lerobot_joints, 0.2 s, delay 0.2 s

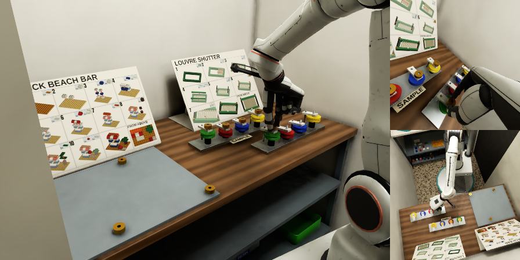R joints 11 8 114 -60 53 73, 581 -207 917, 0 -1 -100, 37 -93 1, 10, tips 22 43 176, 22 86 178, 10 63 99, -14 59 88, -31 58 80. Torso joints 427. Base. Camera -155 471 1330, 81 -41 -41, -45 -89 -1
{"j1.pos": 11.0, "j2.pos": 8.5, "j3.pos": 113.6, "j4.pos": -60.2, "j5.pos": 53.4, "j6.pos": 73.0, "grip.pos": 8, "thumb_x.pos": 22.1, "thumb_y.pos": 43.2, "thumb_z.pos": 176.4, "index_x.pos": 22.1, "index_y.pos": 86.5, "index_z.pos": 178.4, "middle_x.pos": 9.5, "middle_y.pos": 63.4, "middle_z.pos": 98.9, "ring_x.pos": -14.0, "ring_y.pos": 58.6, "ring_z.pos": 87.9, "little_x.pos": -30.9, "little_y.pos": 58.0, "little_z.pos": 80.1, "t1.pos": 427.3, "forward.pos": 0.0, "left.pos": 0.0, "turn_left.pos": 0.0}

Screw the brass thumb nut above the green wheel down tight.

{"j1.pos": 10.9, "j2.pos": 8.5, "j3.pos": 113.5, "j4.pos": -60.2, "j5.pos": 53.4, "j6.pos": 73.0, "grip.pos": 10, "thumb_x.pos": 9.0, "thumb_y.pos": 42.2, "thumb_z.pos": 176.4, "index_x.pos": 34.6, "index_y.pos": 86.9, "index_z.pos": 178.2, "middle_x.pos": 9.5, "middle_y.pos": 63.3, "middle_z.pos": 98.0, "ring_x.pos": -14.1, "ring_y.pos": 58.5, "ring_z.pos": 87.0, "little_x.pos": -30.6, "little_y.pos": 58.0, "little_z.pos": 80.2, "t1.pos": 427.4, "forward.pos": 0.0, "left.pos": -0.1, "turn_left.pos": 0.0}
